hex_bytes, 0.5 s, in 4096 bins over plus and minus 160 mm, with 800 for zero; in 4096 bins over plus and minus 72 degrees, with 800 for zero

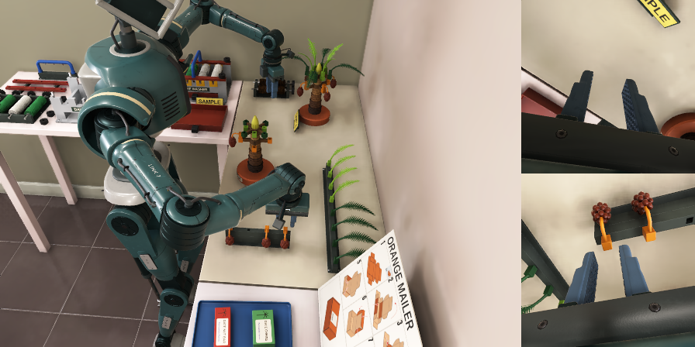R 73 861 771, 1 98 22, -100 -1 8, 26. L 45 812 1392, 0 100 1, 39 1 -92, 35. Base. Camera 1823, 0 66 75, 100 0 0

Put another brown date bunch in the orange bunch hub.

8207F786A80C7F8809C39800800800800800800AF1800800800
